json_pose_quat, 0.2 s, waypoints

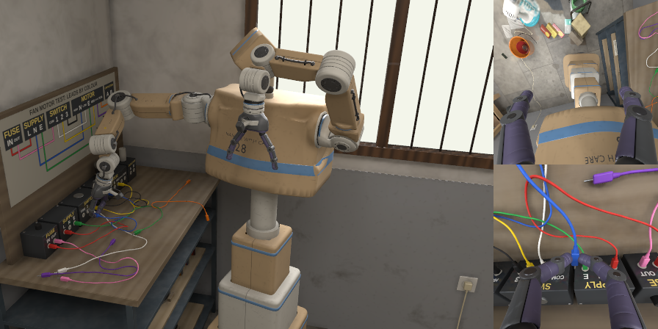R 255 -586 89, 3 -32 -95, 99 11 0, 6, tips 0 -12 145, 0 10 146. L 275 69 452, 0 0 -100, 0 -100 0, 126, tips 0 75 146, 0 -74 147. Base. Camera 1458 623 981, -83 -40 -38, -45 89 3
{"right": {"position": [0.255, -0.586, 0.089], "rotation": [0.120, 0.660, 0.734, -0.108], "gripper": 0.006, "thumb": [0.000, -0.012, 0.145], "index": [0.000, 0.010, 0.146]}, "left": {"position": [0.275, 0.069, 0.452], "rotation": [0.001, -1.000, -0.001, 0.001], "gripper": 0.126, "thumb": [0.000, 0.075, 0.146], "index": [0.000, -0.074, 0.147]}, "base": [0.000, 0.000, 0.000]}

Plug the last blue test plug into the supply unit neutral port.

{"right": {"position": [0.302, -0.598, 0.075], "rotation": [0.130, 0.610, 0.775, -0.101], "gripper": 0.000, "thumb": [0.000, 0.012, 0.132], "index": [0.000, -0.025, 0.123]}}
